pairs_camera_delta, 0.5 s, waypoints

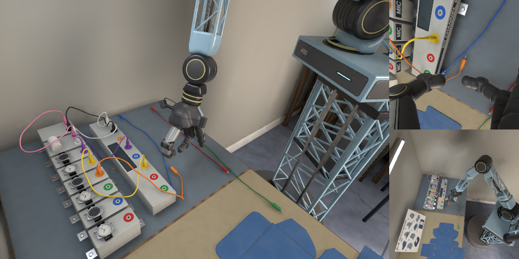R -61 76 742, -28 89 36, 48 -20 86, 29, tips 0 -28 158, 30 124 157, 0 24 160, -30 125 157. Base. Camera 612, 9 -79 -61

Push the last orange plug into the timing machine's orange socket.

position x=-6 y=+36 z=+32 rotation rx=+12.9 ry=-1.5 rz=-11.0 grip=-3 thumb thumb_x=+0 thumb_y=+2 thumb_z=+1 index index_x=+0 index_y=+1 index_z=-1 middle middle_x=+0 middle_y=+0 middle_z=-1 ring ring_x=+0 ring_y=-1 ring_z=+0 | base forward=+0 left=+0 turn_left=+0.0
